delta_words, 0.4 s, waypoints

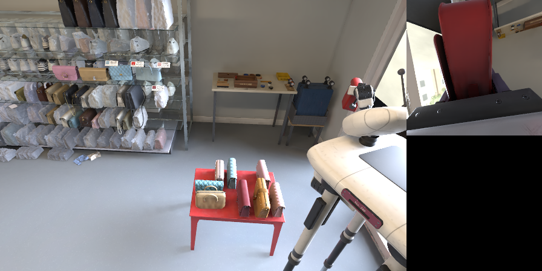R 898 565 1214, 45 34 83, -89 7 45, 60. Base. Camera 1969, 0 59 81, 100 -1 0

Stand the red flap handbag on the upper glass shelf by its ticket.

R up 1 tipaway 0 close 10 B500527494
